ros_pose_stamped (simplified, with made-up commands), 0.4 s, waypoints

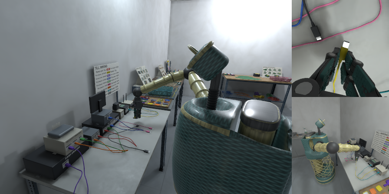R 733 -281 862, 0 0 -100, 93 -36 1, 14. Base. Camera -106 699 1474, 58 -76 -31, -79 -61 2
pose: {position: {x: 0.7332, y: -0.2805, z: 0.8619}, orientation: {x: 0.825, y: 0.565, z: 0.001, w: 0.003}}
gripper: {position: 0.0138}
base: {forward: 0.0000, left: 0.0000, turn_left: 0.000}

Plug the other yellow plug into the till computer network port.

pose: {position: {x: 0.7572, y: -0.2416, z: 0.9074}, orientation: {x: 0.919, y: 0.395, z: 0.001, w: 0.003}}
gripper: {position: 0.0000}
